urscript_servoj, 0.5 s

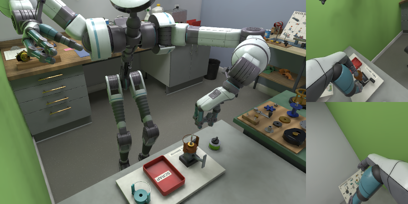R joints 56 140 -25 135 -55 -13 -109, 595 -348 518, 57 73 -39, 82 -54 19, 119, tips 21 -14 152, 30 130 154, 6 130 155. L joints 125 49 -91 100 118 -64 -47, 707 117 182, 1 1 -100, 4 100 1, 14, tips 22 -33 153, 23 -82 155, 9 -54 92. Torso joints 378. Base. Camera 1271 -335 735, -78 31 -54, 37 93 0
servoj([0.9702, 2.4517, -0.4350, 2.3546, -0.9515, -0.2230, -1.8958]) # right
rq_move(0) # right
set_thumb([0.021, -0.014, 0.152]) # right
set_index([0.030, 0.130, 0.154]) # right
set_middle([0.006, 0.130, 0.155]) # right
servoj([2.1737, 0.8541, -1.5935, 1.7395, 2.0586, -1.1126, -0.8281]) # left
rq_move(225) # left
set_thumb([0.022, -0.033, 0.153]) # left
set_index([0.023, -0.082, 0.155]) # left
set_middle([0.009, -0.054, 0.092]) # left
set_torso([0.378])
set_base([0.000, 0.000, 0.0000])

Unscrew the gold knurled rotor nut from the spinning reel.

servoj([0.9758, 2.4457, -0.4352, 2.3530, -0.9504, -0.2168, -1.8992]) # right
servoj([2.1392, 0.5724, -1.5387, 1.4284, 2.2268, -1.6258, -1.5610]) # left
rq_move(232) # left
set_thumb([0.022, -0.037, 0.152]) # left
set_index([0.023, -0.079, 0.154]) # left
set_middle([0.009, -0.054, 0.093]) # left
set_torso([0.377])
set_base([0.000, 0.000, 0.0002])
